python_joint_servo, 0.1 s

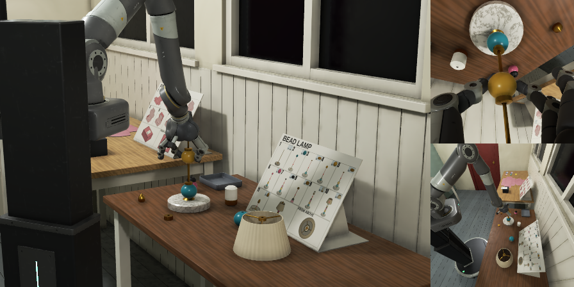R joints 7 48 -2 121 -24 -26 -57, 633 -38 192, 53 10 -84, 1 99 12, 45, tips 0 -35 175, 30 95 176, 0 33 178, -30 95 176. Torso joints 904. Base. Camera -1378 -999 749, 90 38 -23, 39 -92 0
arm.servo_j([0.120, 0.829, -0.033, 2.107, -0.412, -0.451, -0.997])
arm.gripper.move(0.045)
arm.move_thumb(0.000, -0.035, 0.175)
arm.move_index(0.030, 0.095, 0.176)
arm.move_middle(0.000, 0.033, 0.178)
arm.move_ring(-0.030, 0.095, 0.176)
torso.move(0.904)
base.move(0.000, 0.000, 0.000)

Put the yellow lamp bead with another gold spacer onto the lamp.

arm.servo_j([0.090, 0.929, -0.062, 2.069, -0.344, -0.527, -1.009])
arm.gripper.move(0.031)
arm.move_thumb(0.000, -0.025, 0.173)
arm.move_index(0.030, 0.094, 0.176)
arm.move_middle(0.000, 0.017, 0.174)
